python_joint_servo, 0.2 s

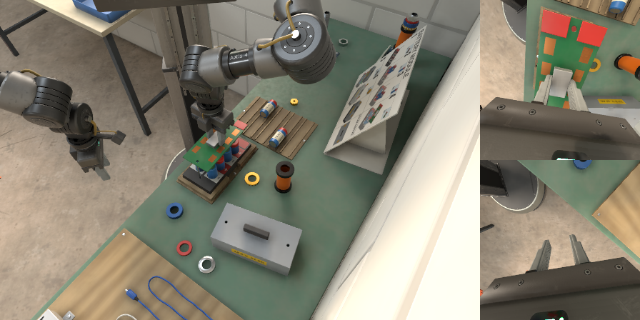R joints 81 30 -121 112 -59 -20 69, 408 -222 959, 0 0 -100, 98 17 0, 37. L joints 74 8 -117 116 -70 -26 -22, 325 85 953, -1 0 -100, 64 77 0, 31. Torso joints 945. Base. Camera 943 139 1708, -58 1 -82, 8 100 -4
right.servo_j([1.416, 0.522, -2.103, 1.955, -1.038, -0.343, 1.200])
right.gripper.move(0.037)
left.servo_j([1.296, 0.133, -2.034, 2.023, -1.228, -0.455, -0.387])
left.gripper.move(0.031)
torso.move(0.945)
base.move(0.000, 0.000, 0.000)

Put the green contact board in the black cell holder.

right.servo_j([1.414, 0.519, -2.103, 1.952, -1.038, -0.344, 1.200])
left.servo_j([1.287, 0.102, -2.075, 2.009, -1.192, -0.473, -0.374])
left.gripper.move(0.000)
torso.move(0.946)
